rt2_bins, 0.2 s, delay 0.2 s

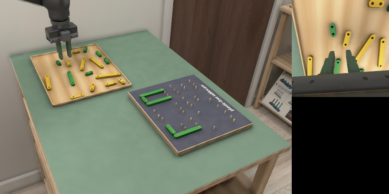R 680 -2 66, 0 0 -100, 86 -52 0, 24. Base. Camera -186 -702 654, 75 30 -59, 39 -92 3

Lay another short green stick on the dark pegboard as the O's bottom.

0 130 135 122 128 128 128 199 128 128 128
